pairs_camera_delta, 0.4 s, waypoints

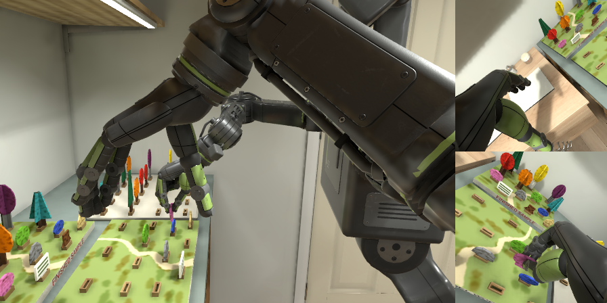R -136 133 795, -14 96 22, -99 -13 -7, 0, tips 15 40 124, 25 52 125, 6 52 126, -10 42 56, -22 42 51. L -82 56 358, -2 97 24, 99 5 -12, 96, tips 15 12 123, 21 -106 124, 4 -106 125, -13 -107 122, -28 -104 102. Base. Camera 1282, 2 -97 -24

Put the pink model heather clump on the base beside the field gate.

R: position x=+0 y=+43 z=-145 rotation rx=+0.1 ry=+0.0 rz=-0.1 thumb thumb_x=+6 thumb_y=+38 thumb_z=-23 index index_x=-7 index_y=-21 index_z=-11 middle middle_x=-2 middle_y=-21 middle_z=-13 ring ring_x=+0 ring_y=+0 ring_z=+0 little little_x=+0 little_y=+0 little_z=+0 | L: position x=+0 y=+0 z=+0
